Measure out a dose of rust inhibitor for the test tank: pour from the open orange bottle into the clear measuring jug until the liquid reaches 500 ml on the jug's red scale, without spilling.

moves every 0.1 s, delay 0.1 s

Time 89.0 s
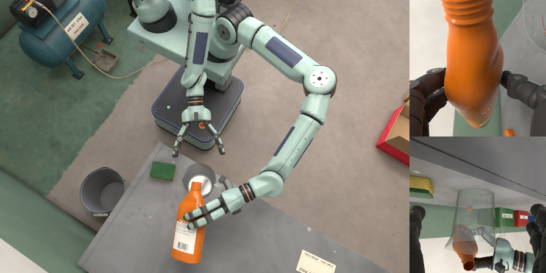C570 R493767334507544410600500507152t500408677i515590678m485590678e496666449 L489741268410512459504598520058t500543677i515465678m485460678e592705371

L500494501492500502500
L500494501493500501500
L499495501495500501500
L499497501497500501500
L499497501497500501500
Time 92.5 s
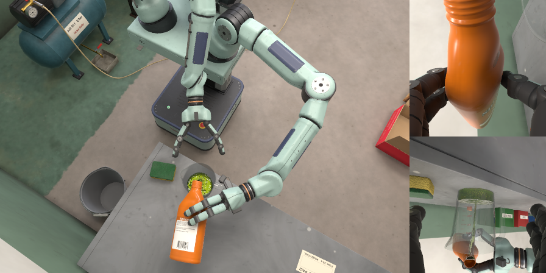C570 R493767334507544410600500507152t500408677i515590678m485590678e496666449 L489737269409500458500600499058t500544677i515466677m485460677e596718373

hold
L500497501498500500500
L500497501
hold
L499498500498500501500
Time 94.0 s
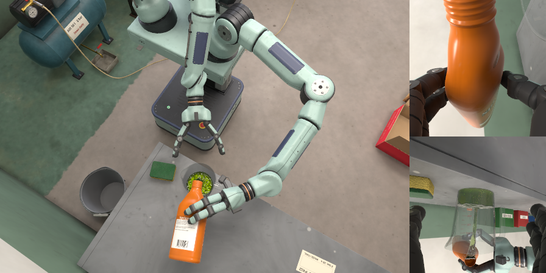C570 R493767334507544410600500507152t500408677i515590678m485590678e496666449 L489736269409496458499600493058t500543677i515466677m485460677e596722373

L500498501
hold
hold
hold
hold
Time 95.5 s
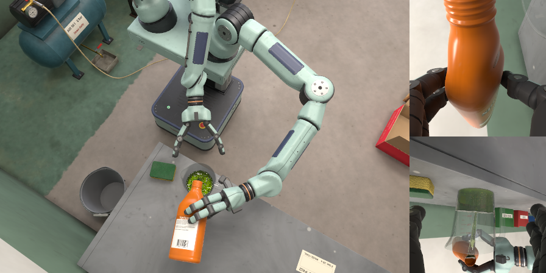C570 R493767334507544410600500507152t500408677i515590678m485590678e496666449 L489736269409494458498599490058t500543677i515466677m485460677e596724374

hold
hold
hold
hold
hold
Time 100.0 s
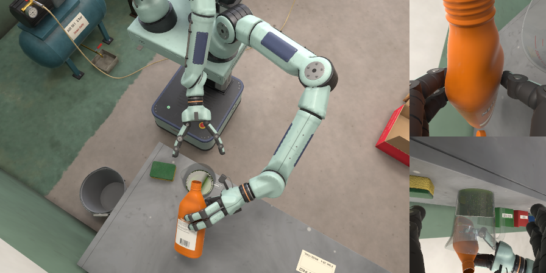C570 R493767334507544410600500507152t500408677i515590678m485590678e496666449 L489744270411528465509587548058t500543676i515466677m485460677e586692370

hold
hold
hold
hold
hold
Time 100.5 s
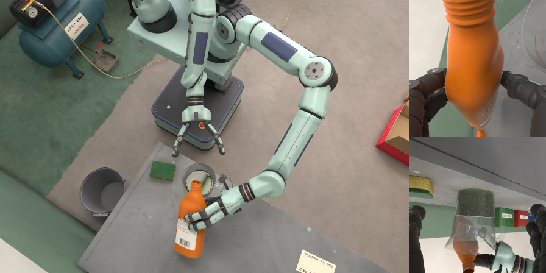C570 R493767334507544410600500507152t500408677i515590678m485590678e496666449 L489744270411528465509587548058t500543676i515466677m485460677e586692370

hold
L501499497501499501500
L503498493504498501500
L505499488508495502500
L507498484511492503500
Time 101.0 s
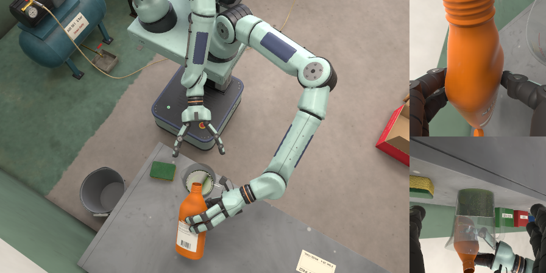C570 R493767334507544410600500507152t500408677i515590678m485590678e496666449 L490744268411529464507585552058t500543676i515466677m485460677e585691369

L508500483513491503500
L507499482513491503500
L506499482513491503500
L506499483514490503500
L506500483514490503500
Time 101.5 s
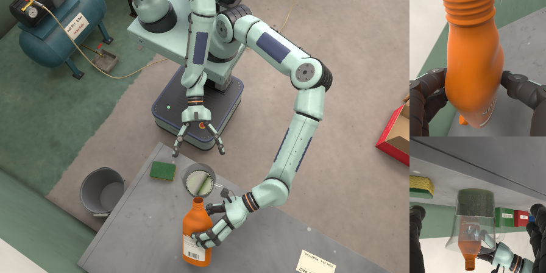C570 R493767334507544410600500507152t500408677i515590678m485590678e496666449 L494745259416534458492569572058t500543676i515466677m485460677e579688366

L506499483514491502500
L507498482514491502500
L507497482514490503500
L507498482513490503500
L507498481513490502500
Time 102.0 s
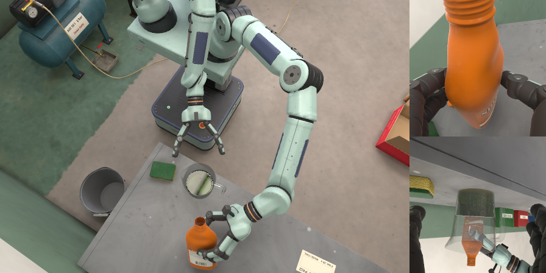C570 R493767334507544410600500507152t500408677i515590678m485590678e496666449 L498745249421542455476547585058t500543676i515466677m485460677e570684363

L506498481514491502500
L506498482514491503500
L506499483514490503500
L506501484514490503500
L504502487513491503500
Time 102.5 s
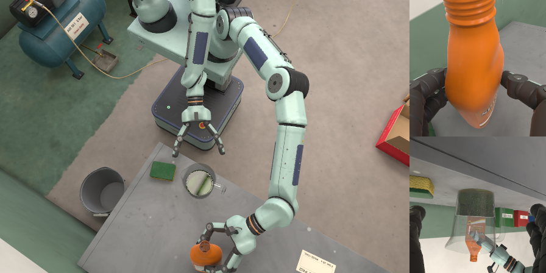C570 R493767334507544410600500507152t500408677i515590678m485590678e496666449 L501745240427550454459522589058t500543676i515466677m485460677e559685358

L504504489512492502500
L503506493511493502500
L502507495509493502500
L500510498506495501500
L501511499
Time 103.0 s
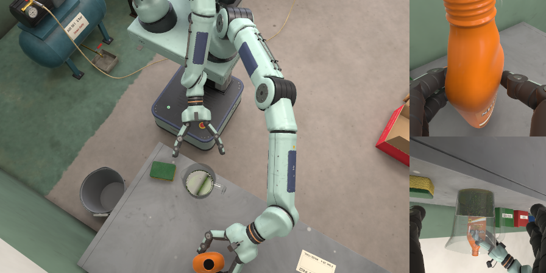C570 R493767334507544410600500507152t500408677i515590678m485590678e496666449 L503749235430556455447502585058t500543676i515466677m485460677e551691353

L500510501501499500500
L500507501
hold
L501500500
hold
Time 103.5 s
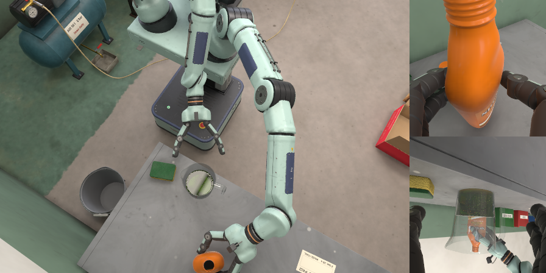C570 R493767334507544410600500507152t500408677i515590678m485590678e496666449 L503753235431557455446500584058t500543676i515466677m485460677e551692353

hold
hold
L499500501t500486498i500509499m500509499
Lt500501500i500501500m500501500
L500500500i500499500m500499500
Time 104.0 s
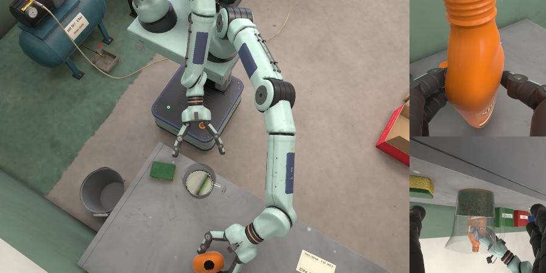C570 R493767334507544410600500507152t500408677i515590678m485590678e496666449 L503753235431557455446500584059t500544677i515465678m485459677e551693353

hold
Lt500499500i500499500m500499500
Lt500499500m500499500
Lt500503500i500495500m500495500
Lt500508500i500486500m500491500
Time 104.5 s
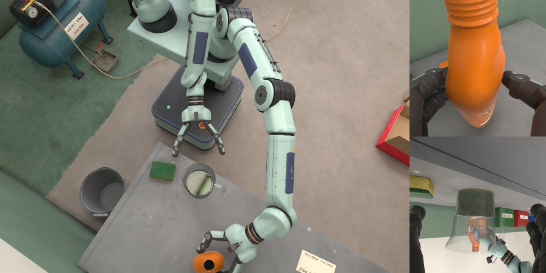C570 R493767334507544410600500507152t500408677i515590678m485590678e496666449 L503753235431557455446500584064t500547677i515463678m485457678e551693353

Lt500512499i500483500m500489500
Lt500508499i500488500
Lt500502500m500496500
hold
R500499502 L502498502t500501500i500496500m500497500
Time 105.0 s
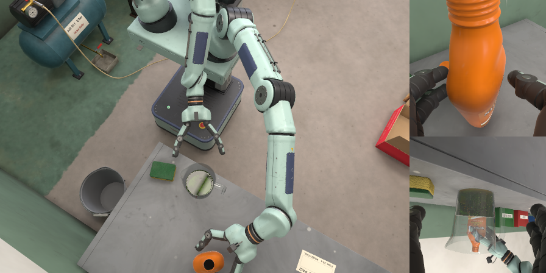C570 R493767334507544410600500507152t500408677i515590678m485590678e496666449 L503753235431557455446500584087t500557676i515447678m485446678e551693353

R499496505 L506494505t500506500i500493500m500493500
R499492511 L514487509t500509500i500490500m500490500
R499488517 L522480515t500510500i500490500m500490500
R499484521 L527472518
R498483523 L529467519501501500500
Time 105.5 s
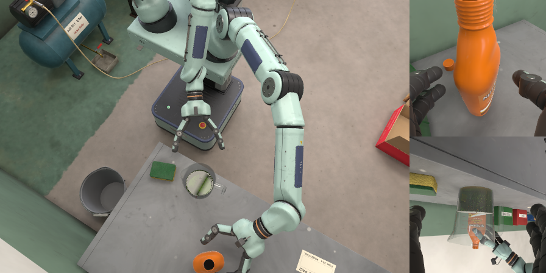C570 R492763339507544410600500507152t500408677i515590678m485590678e496662453 L510747240431557455446500584107t500566677i515436678m485436678e555686356

R498483523 L527466518501501500500
R498484522 L525467517
R499486518 L521471514
R499490513 L515480510
R499495507 L508490505
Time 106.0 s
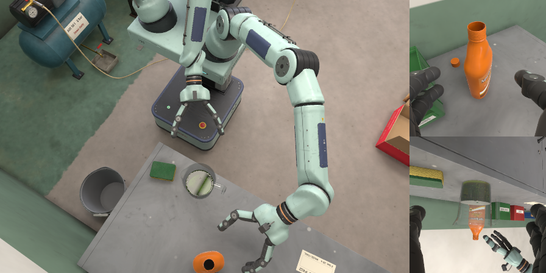C570 R491755350507544410600500507152t500408677i515590678m485590678e494654464 L523730248431557456446500584111t500568676i515434678m485434678e563673365

hold
L500499501
hold
hold
hold
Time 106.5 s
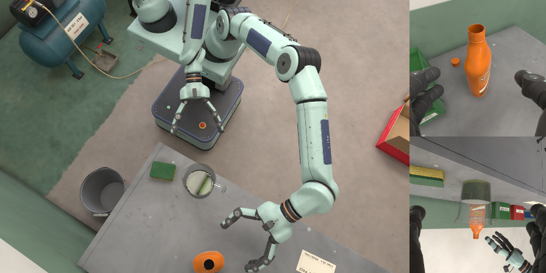C570 R491755351507544410600500507152t500408677i515590678m485590678e494652465 L524729249431557456446500584111t500568676i515434678m485434678e564671366

hold
hold
hold
hold
hold
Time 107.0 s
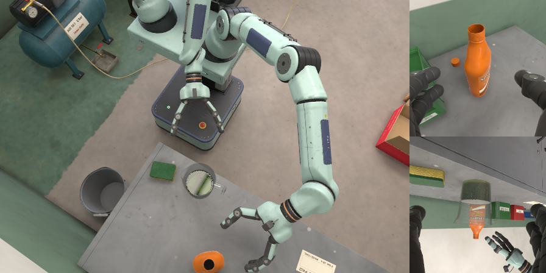C570 R491755351507544410600500507152t500408677i515590678m485590678e494652466 L524729249431557456446500584111t500568676i515434678m485434678e564671366

hold
hold
hold
hold
hold
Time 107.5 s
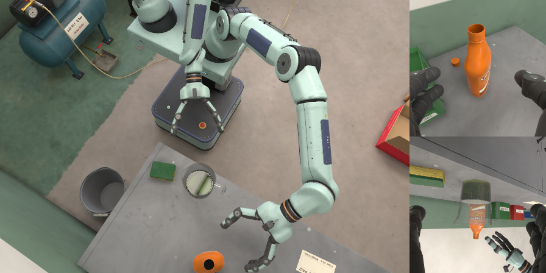C570 R491755351507544410600500507152t500408677i515590678m485590678e494652465 L524729249431557456446500584111t500568676i515434678m485434678e564671366

hold
hold
hold
hold
hold
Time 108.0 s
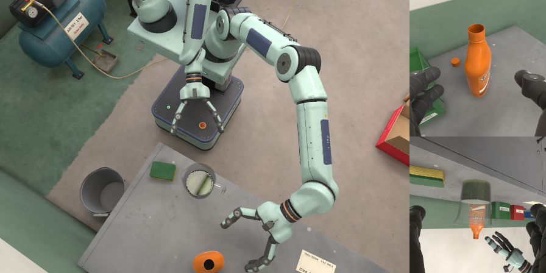C570 R491755351507544410600500507152t500408677i515590678m485590678e494652465 L524729249431557456446500584111t500568676i515434678m485434678e564671366

done
